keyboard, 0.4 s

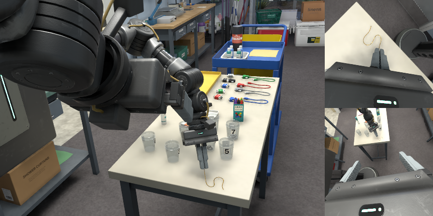R -39 181 386, 24 67 70, 96 -3 -29, 110. L 88 608 848, 8 89 -45, -99 0 -17, 2. Camera 655, -3 42 91, 100 8 0

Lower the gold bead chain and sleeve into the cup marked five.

L> a1 r92 k2 q15 l1 x2
